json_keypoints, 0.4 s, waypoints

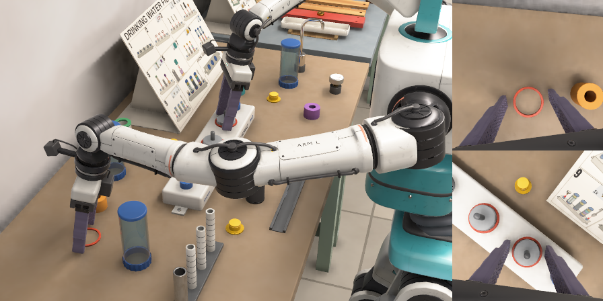R 530 -149 914, 18 10 -98, 51 -86 0, 68. L 679 329 874, 20 5 -98, 27 -96 0, 80. Base. Camera 51 1238 1807, 27 -78 -56, -95 -32 0
{"right": {"points": [508.4, -161.7, 1031.7, 507.1, -111.5, 914.2, 552.0, -186.8, 914.3]}, "left": {"points": [655.4, 322.2, 991.6, 692.6, 280.7, 874.3, 666.0, 376.8, 874.2]}, "base": [0.0, 0.0, 0.000]}

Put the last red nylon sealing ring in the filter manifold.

{"right": {"points": [508.4, -161.6, 1032.7, 506.5, -110.4, 915.2, 552.6, -187.9, 915.3]}, "left": {"points": [655.4, 322.4, 992.4, 688.9, 293.3, 874.9, 669.6, 364.5, 875.0]}}
